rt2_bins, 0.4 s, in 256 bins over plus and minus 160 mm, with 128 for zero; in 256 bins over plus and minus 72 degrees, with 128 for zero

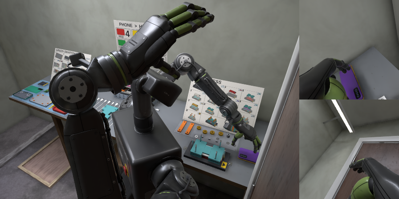R 57 -201 770, 91 15 -39, 39 4 92, 96, tips 15 -12 123, 21 106 124, 4 106 125, -13 107 122, -28 104 102. L 525 1 114, 1 -1 -100, -67 74 -2, 87, tips 14 4 124, 24 -98 126, 7 -97 126, -10 -40 66, -22 -39 59. Base. Camera -146 -555 920, 27 79 -55, 93 -36 -4

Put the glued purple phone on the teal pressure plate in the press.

0 127 128 128 128 128 128 0 128 128 128 128 128 128 128 128 128 128 128 128 128 128 128 139 127 118 128 128 161 25 128 128 128 128 128 128 128 128 128 128 128 128 128 128 128 128 128 128
